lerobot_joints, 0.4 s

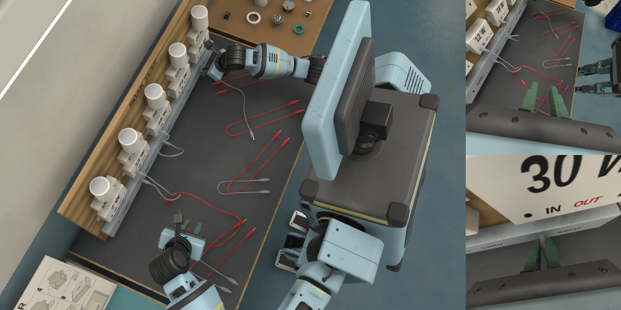R joints 55 28 -28 88 24 -75 25, 643 -285 72, 60 -1 -80, 0 -100 1, 11. L joints 118 83 -89 115 126 -73 -55, 402 307 292, 7 -63 -77, -100 -9 -2, 24. Torso joints 460. Base. Camera 219 489 1446, 13 -34 -93, -92 -39 1
{"right_j1.pos": 55.2, "right_j2.pos": 27.5, "right_j3.pos": -28.4, "right_j4.pos": 88.1, "right_j5.pos": 23.7, "right_j6.pos": -74.7, "right_j7.pos": 24.8, "right_grip.pos": 10, "left_j1.pos": 117.8, "left_j2.pos": 82.6, "left_j3.pos": -88.9, "left_j4.pos": 115.2, "left_j5.pos": 125.8, "left_j6.pos": -72.8, "left_j7.pos": -54.9, "left_grip.pos": 22, "t1.pos": 460.1, "forward.pos": 0.0, "left.pos": 0.0, "turn_left.pos": 0.0}

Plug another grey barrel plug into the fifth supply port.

{"right_j1.pos": 54.5, "right_j2.pos": 27.9, "right_j3.pos": -28.2, "right_j4.pos": 89.4, "right_j5.pos": 23.5, "right_j6.pos": -74.8, "right_j7.pos": 25.2, "right_grip.pos": 0, "left_j1.pos": 117.8, "left_j2.pos": 82.7, "left_j3.pos": -88.9, "left_j4.pos": 115.2, "left_j5.pos": 125.8, "left_j6.pos": -72.8, "left_j7.pos": -55.0, "left_grip.pos": 22, "t1.pos": 460.3, "forward.pos": 0.6, "left.pos": 0.0, "turn_left.pos": 0.0}
